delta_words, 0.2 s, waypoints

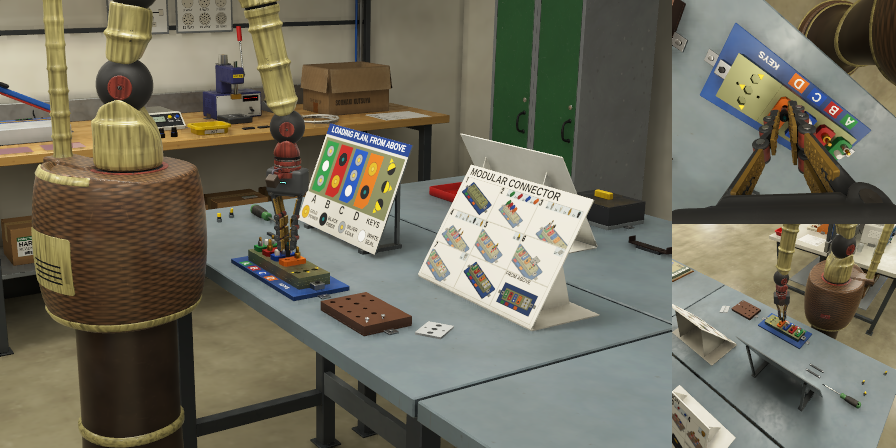R -115 628 2176, -1 100 0, -94 -1 35, 12. Base. Camera 725, 0 26 97, 100 0 0

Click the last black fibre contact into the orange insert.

R left 2 tipaway 0 close 6 B500500500
